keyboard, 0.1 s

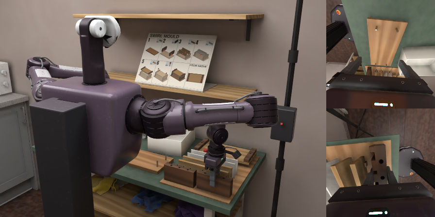R 208 667 1120, 0 100 0, -51 0 -86, 31. L -204 563 1452, 37 90 -21, 51 -1 86, 110. Base. Camera 1588, 0 30 95, 100 0 0

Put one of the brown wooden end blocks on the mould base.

R> r17 x31
